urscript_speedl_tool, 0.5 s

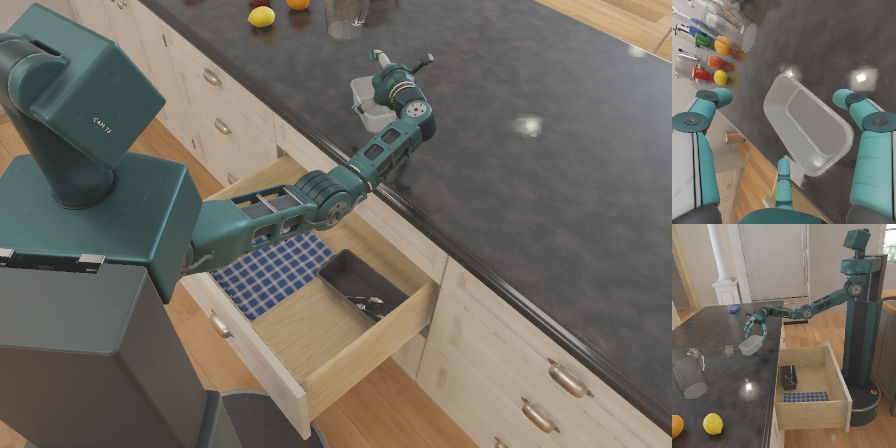R 98 757 1050, -22 59 78, 16 81 -57, 127, tips 0 -74 153, 61 35 153, -61 35 153. Camera 1295, 0 77 64, 100 1 0

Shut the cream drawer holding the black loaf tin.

speedl(in_tool([-0.097, -0.029, -0.144, -0.20, 0.10, -0.32]), a=5)
rq_move(97)
set_thumb([0.000, 0.023, 0.000])
set_index([-0.031, -0.019, 0.000])
set_middle([0.031, -0.018, 0.000])
